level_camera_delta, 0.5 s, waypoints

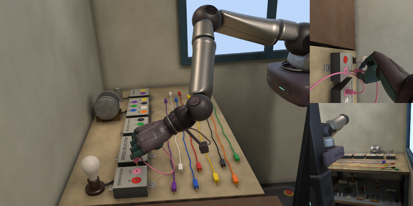R -91 477 712, -56 72 41, -70 -16 -69, 2, tips 16 35 124, 16 60 125, 7 45 63, -10 42 56, -22 42 51. Base. Camera 580, -3 40 92, 100 8 0

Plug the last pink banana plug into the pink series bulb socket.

R499505500506499504499t500514496i502488496m500500500r500500500l500500500 B500500500
